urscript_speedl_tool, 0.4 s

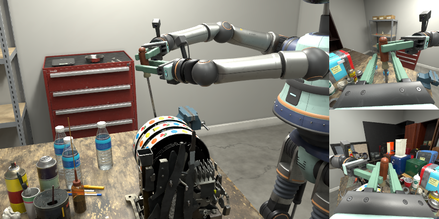R -70 210 1017, -29 0 -96, -95 15 28, 22. L -65 238 1016, -72 6 69, 69 -10 72, 40. Camera 1540, -1 35 94, 100 2 0

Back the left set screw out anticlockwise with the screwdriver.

speedl(in_tool([0.000, 0.000, 0.000, 0.00, 0.00, 0.00]), a=5) # right
rq_move(254) # right
speedl(in_tool([0.000, -0.001, 0.001, -0.04, 0.01, -0.01]), a=5) # left
rq_move(128) # left
